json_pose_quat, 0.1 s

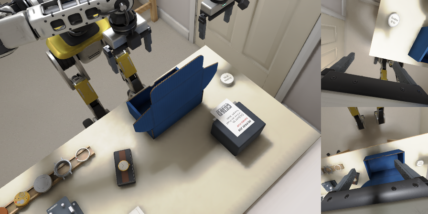R 403 -13 1082, 0 0 -100, 0 100 0, 110. L 422 319 1001, 0 0 -100, 0 -100 0, 110. Camera 887 -253 1682, -43 28 -86, 63 77 -6
{"right": {"position": [0.403, -0.013, 1.082], "rotation": [0.000, 0.000, 1.000, 0.000], "gripper": 0.110}, "left": {"position": [0.422, 0.319, 1.001], "rotation": [0.000, 1.000, 0.000, 0.000], "gripper": 0.110}}

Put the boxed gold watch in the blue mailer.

{"right": {"position": [0.407, -0.014, 1.083], "rotation": [0.022, -0.022, 1.000, 0.004], "gripper": 0.080}, "left": {"position": [0.423, 0.321, 1.000], "rotation": [-0.015, 1.000, -0.021, 0.011], "gripper": 0.070}}
